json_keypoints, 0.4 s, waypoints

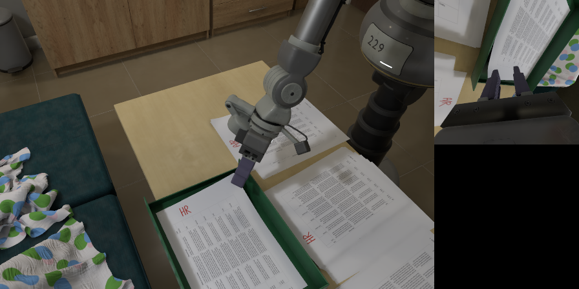R 665 131 840, 45 14 -88, 67 60 44, 31. Camera 918 489 1438, -31 -58 -75, -89 46 1
{"arm": {"points": [611.1, 113.7, 945.3, 648.1, 115.6, 828.4, 682.0, 145.9, 850.6]}}

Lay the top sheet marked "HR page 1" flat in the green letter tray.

{"arm": {"points": [561.8, 77.7, 1015.9, 608.1, 77.5, 894.4, 665.7, 129.3, 957.3]}}
